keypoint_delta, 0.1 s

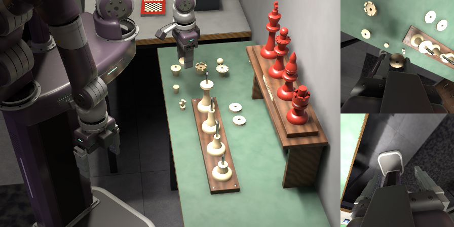R -198 961 910, 0 100 0, -64 0 -77, 94. L 28 991 1378, 1 100 2, 38 2 -93, 41. Base. Camera 1163, -1 66 75, 100 2 0

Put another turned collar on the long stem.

R500500500501500500501500500 L523484447490499498509501492 B500500500
